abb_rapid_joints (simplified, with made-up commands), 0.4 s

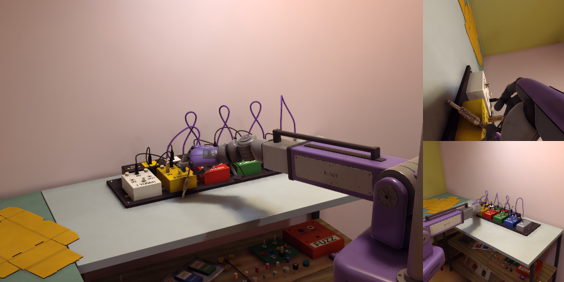R joints 13 83 96 70 -40 -120, 796 -40 78, 73 -8 -68, 44 81 38, 10, tips 17 27 104, 17 68 106, 6 36 87, -8 31 78, -18 32 71. Torso joints 571. Base. Camera -370 1192 797, 61 -71 -34, -76 -65 -2
MoveAbsJ [12.5,83.1,95.6,69.8,-39.9,-119.9], v10, fine, tool0;
g_MoveTo 9.6;
Set_thumb [17.2,27.5,104.3];
Set_index [17.4,68.1,105.5];
Set_middle [6.2,36.1,86.7];
Set_ring [-8.3,31.5,78.4];
Set_little [-18.4,32.1,70.6];
Set_torso [571.2];
Set_base [0.0,0.0,0.0];

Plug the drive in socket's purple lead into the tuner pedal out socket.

MoveAbsJ [15.2,78.6,100.1,85.2,-45.5,-132.6], v200, fine, tool0;
g_MoveTo 9.7;
Set_thumb [17.5,26.8,104.0];
Set_index [17.0,68.6,105.4];
Set_middle [6.2,35.9,86.5];
Set_ring [-8.3,31.4,78.2];
Set_little [-17.6,32.4,70.3];
Set_base [-0.1,0.0,0.0];
